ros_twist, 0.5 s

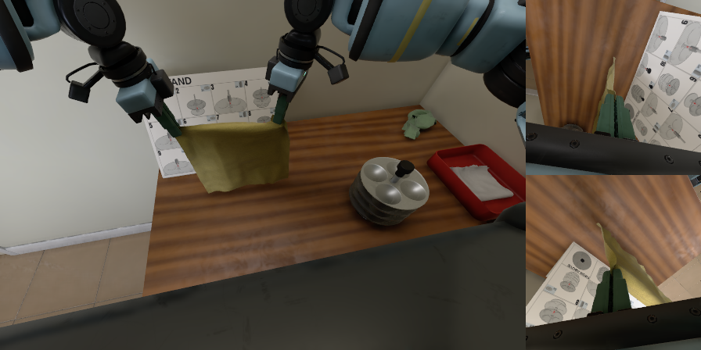R 522 -125 271, 0 17 -98, -83 55 10, 2. L 522 103 273, 1 -21 -98, 100 1 1, 2. Base. Camera 154 -14 566, 58 -12 -80, -20 -98 0

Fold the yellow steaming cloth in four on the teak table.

right_twist: {linear: {x: -0.017, y: -0.001, z: -0.038}, angular: {x: 0.07, y: 0.00, z: 0.00}}
right_gripper: {position: 0.005}
left_twist: {linear: {x: -0.016, y: 0.002, z: -0.038}, angular: {x: 0.00, y: 0.02, z: 0.02}}
left_gripper: {position: 0.000}
cmd_vel: {linear: {x: 0.000, y: 0.000}, angular: {z: 0.000}}
